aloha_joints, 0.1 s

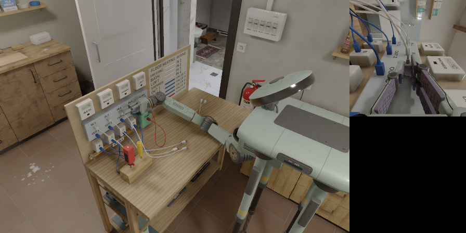R joints 34 70 -54 74 128 -55 31, 894 193 1048, 23 97 0, -2 0 100, 13. Torso joints 593. Base. Camera -51 908 1919, 49 -62 -62, -78 -63 1
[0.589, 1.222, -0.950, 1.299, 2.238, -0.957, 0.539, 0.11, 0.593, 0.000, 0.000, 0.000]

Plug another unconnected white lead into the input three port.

[0.572, 1.225, -0.938, 1.261, 2.241, -0.957, 0.518, 0.00, 0.594, 0.000, 0.000, 0.000]
